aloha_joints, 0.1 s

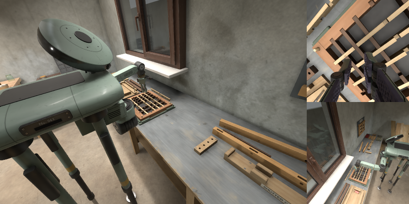R joints -98 102 82 90 85 90 46, 594 455 105, 12 14 -98, -63 -75 -18, 23. Torso joints 563. Base. Camera 89 -610 672, 41 75 -52, 84 -53 -12
[-1.702, 1.788, 1.436, 1.574, 1.475, 1.570, 0.808, 0.19, 0.563, 0.000, 0.000, 0.000]

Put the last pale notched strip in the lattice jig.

[-1.657, 1.754, 1.415, 1.538, 1.503, 1.504, 1.092, 0.19, 0.563, 0.000, 0.000, 0.000]
